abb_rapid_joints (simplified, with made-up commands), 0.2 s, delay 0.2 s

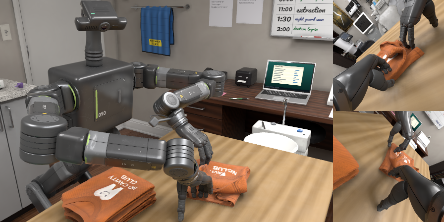R joints 101 39 -104 77 131 -65 -72, 530 -149 17, 1 -2 -100, -15 99 -2, 96, tips 15 -12 123, 21 98 126, 3 106 125, -12 107 122, -28 103 103. L joints 92 24 -92 121 42 -94 97, 454 19 35, 11 0 -99, -99 0 -11, 24, tips 15 -27 125, 21 -66 126, 4 -66 125, -13 -67 122, -28 -69 109. Torso joints 223. Base. Camera 882 -752 543, -54 77 -34, 82 57 -2
T_ROB_R: MoveAbsJ [101.0,38.5,-104.2,76.9,130.8,-65.0,-72.0], v10, fine, tool0;
T_ROB_R: g_MoveTo 96.0;
T_ROB_R: Set_thumb [14.7,-12.4,122.9];
T_ROB_R: Set_index [20.7,98.0,126.0];
T_ROB_R: Set_middle [3.5,105.8,125.1];
T_ROB_R: Set_ring [-12.4,107.0,121.6];
T_ROB_R: Set_little [-27.6,102.5,103.2];
T_ROB_L: MoveAbsJ [92.5,23.9,-92.3,121.5,42.1,-94.1,96.6], v10, fine, tool0;
T_ROB_L: g_MoveTo 24.3;
T_ROB_L: Set_thumb [14.9,-27.0,124.8];
T_ROB_L: Set_index [21.1,-66.3,125.5];
T_ROB_L: Set_middle [4.0,-66.2,125.0];
T_ROB_L: Set_ring [-12.5,-66.9,121.8];
T_ROB_L: Set_little [-27.7,-68.8,109.2];
Set_torso [223.2];
Set_base [0.0,0.0,0.0];

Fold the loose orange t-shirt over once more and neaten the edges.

T_ROB_R: MoveAbsJ [101.0,38.3,-104.8,76.9,130.0,-64.9,-71.8], v20, fine, tool0;
T_ROB_R: Set_thumb [14.8,-12.4,123.1];
T_ROB_R: Set_index [20.7,91.6,127.1];
T_ROB_R: Set_middle [4.5,106.8,125.1];
T_ROB_R: Set_ring [-12.0,106.8,121.2];
T_ROB_R: Set_little [-28.6,104.8,102.5];
T_ROB_L: MoveAbsJ [92.1,23.5,-92.4,121.1,41.9,-94.3,97.1], v10, fine, tool0;
T_ROB_L: g_MoveTo 23.1;
T_ROB_L: Set_thumb [14.9,-29.0,124.8];
T_ROB_L: Set_index [21.1,-64.8,125.6];
T_ROB_L: Set_middle [4.0,-65.1,125.0];
T_ROB_L: Set_ring [-12.5,-65.4,121.8];
T_ROB_L: Set_little [-27.7,-67.8,109.2];
